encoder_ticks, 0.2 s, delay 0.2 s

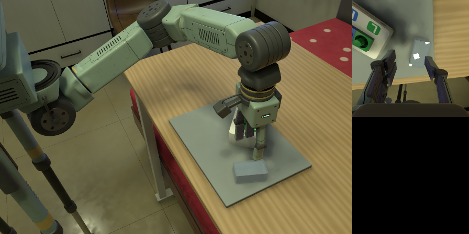R joints -9 110 77 90 70 102 103, 625 -324 100, 1 0 -100, -15 -99 -1, 56. Torso joints 589. Base. Camera 324 -695 627, 24 69 -68, 91 -41 -9
1942,3299,2922,3076,2844,3214,3222,56,589,0,0,2048

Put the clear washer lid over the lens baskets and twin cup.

1975,3266,2940,3092,2872,3193,3308,56,589,0,0,2048
